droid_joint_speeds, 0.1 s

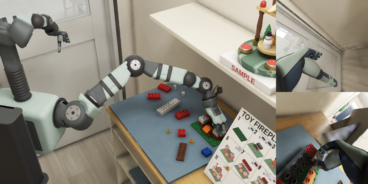R joints 127 32 -66 68 0 -50 77, 262 -746 61, -1 -2 -100, -72 -69 2, 26, tips 13 19 104, 21 58 105, 6 58 105, -8 35 47. L joints 155 10 53 93 57 -26 -8, 516 60 234, 0 0 -100, -100 0 0, 81, tips 13 10 103, 18 -89 104, 3 -89 105, -11 -90 102. Torso joints 648. Base. Camera -806 -761 1063, 75 25 -61, 28 -96 -5

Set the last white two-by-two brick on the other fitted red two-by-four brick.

[0.00, -0.01, 0.00, 0.01, 0.00, 0.00, 0.00, 0.67, 0.000, -0.022, 0.000, -0.001, 0.011, -0.010, 0.000, 0.021, 0.000, 0.000, 0.000, 0.000, 0.00, 0.01, 0.00, 0.00, 0.00, 0.00, 0.00, 0.00, 0.000, 0.000, 0.000, 0.000, 0.000, 0.000, 0.000, 0.000, 0.000, 0.000, 0.000, 0.000, 0.000, 0.000, 0.000, 0.00]
